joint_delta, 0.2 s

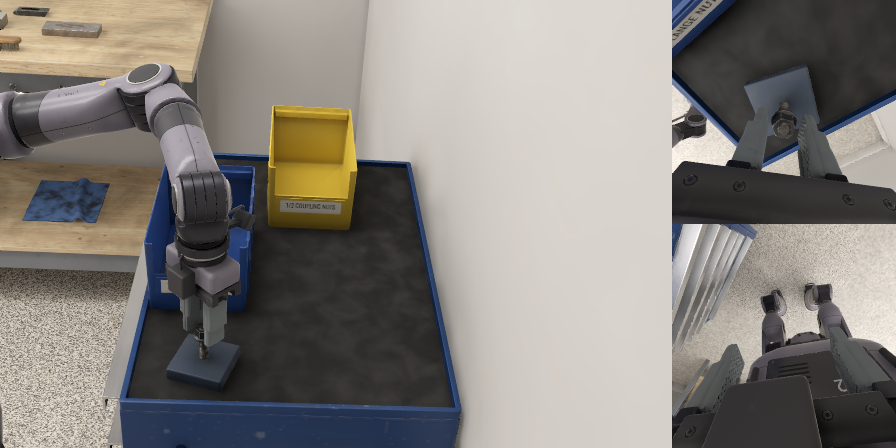R joints 129 0 -78 85 -51 102 -86, 275 50 244, 0 0 -100, 0 -100 0, 94. L joints 115 41 -113 74 -70 89 120, 530 305 75, 0 -1 -100, 100 1 0, 33. Torso joints 370. Camera 1236 -267 858, -54 63 -55, 73 68 7

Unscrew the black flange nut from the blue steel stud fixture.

L483504531500480515211500
